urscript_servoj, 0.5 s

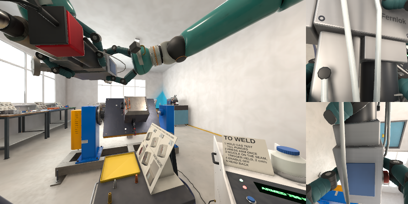R joints 122 40 -103 79 29 29 83, 533 170 1208, 7 97 -22, 1 22 97, 60, tips 0 -28 146, 12 41 150, -12 56 146. L joints 89 80 -37 123 -87 88 -12, 448 196 1188, 53 -22 -82, 9 -94 32, 71, tips 0 51 144, 12 -39 146, -12 -36 145. Torso joints 474. Base. Head 3 0. Camera 199 5 1100, 100 5 0, 5 -100 0
servoj([2.1207, 0.7038, -1.8026, 1.3850, 0.5101, 0.5135, 1.4453]) # right
rq_move(134) # right
set_thumb([0.000, -0.028, 0.146]) # right
set_index([0.012, 0.041, 0.150]) # right
set_middle([-0.012, 0.056, 0.146]) # right
servoj([1.5556, 1.4016, -0.6532, 2.1541, -1.5157, 1.5282, -0.2065]) # left
rq_move(111) # left
set_thumb([0.000, 0.051, 0.144]) # left
set_index([0.012, -0.039, 0.146]) # left
set_middle([-0.012, -0.036, 0.145]) # left
set_torso([0.474])
set_base([0.000, 0.000, 0.0000])
set_head([0.0510, -0.0017])

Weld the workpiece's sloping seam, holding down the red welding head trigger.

servoj([2.1245, 0.7040, -1.8112, 1.3918, 0.5070, 0.5120, 1.4503]) # right
rq_move(165) # right
set_thumb([0.000, -0.018, 0.143]) # right
set_index([0.012, 0.025, 0.149]) # right
servoj([1.5858, 1.3872, -0.6598, 2.1403, -1.5050, 1.5673, -0.2039]) # left
rq_move(141) # left
set_thumb([0.000, 0.023, 0.142]) # left
set_index([0.012, -0.016, 0.142]) # left
set_middle([-0.012, -0.015, 0.142]) # left
set_torso([0.475])
set_base([-0.029, -0.052, -0.0042])
